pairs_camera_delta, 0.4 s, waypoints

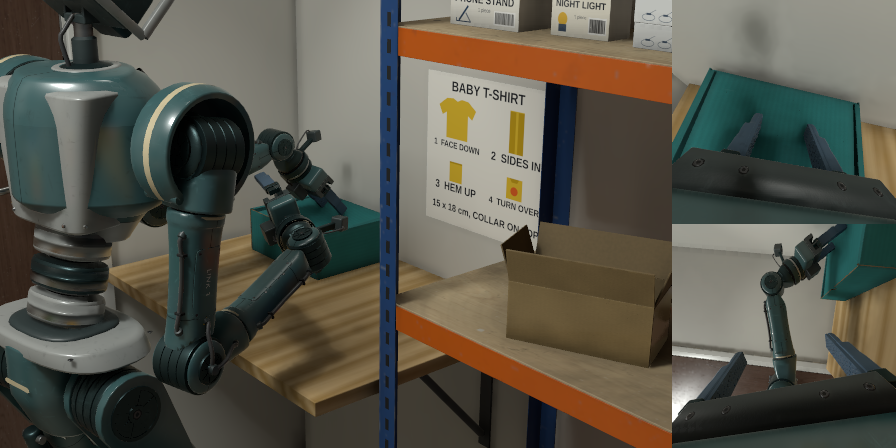R -117 -32 1846, -35 -36 86, 28 84 47, 110. L -11 -42 2185, 54 57 62, 61 24 -75, 59. Base. Camera 754, -1 -95 -31

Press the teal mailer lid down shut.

R: position x=+0 y=+0 z=+0 | L: position x=-10 y=+4 z=-6 rotation rx=-0.4 ry=-0.2 rz=+0.3 | base forward=+0 left=+0 turn_left=+0.0
